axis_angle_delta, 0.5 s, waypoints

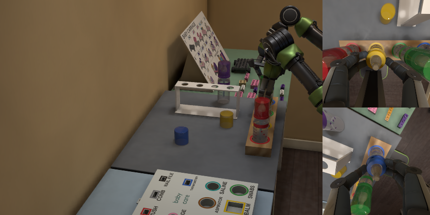R 388 -237 148, -1 2 -100, -87 -48 0, 36, tips 0 -27 145, 12 26 146, -12 26 146. L 382 -42 148, 18 1 -98, -8 -100 -2, 36, tips 0 27 145, 12 -27 146, -12 -26 145. Base. Camera 285 1402 831, 28 -85 -45, -96 -29 -5

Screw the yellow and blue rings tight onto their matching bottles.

right position: 0.0 0.0 0.5; rotation: -0.03 -0.11 -0.99 2.9; gripper: 2.1; thumb: 0.0 1.1 -0.3; index: 0.0 -0.8 -0.2; middle: 0.0 -0.8 -0.2
left position: 0.1 0.0 0.5; rotation: -0.02 0.14 -0.99 3.5; gripper: 2.1; thumb: 0.0 -1.0 -0.3; index: 0.0 0.7 -0.2; middle: 0.0 0.9 -0.1
base: 0.0 0.0 0.0
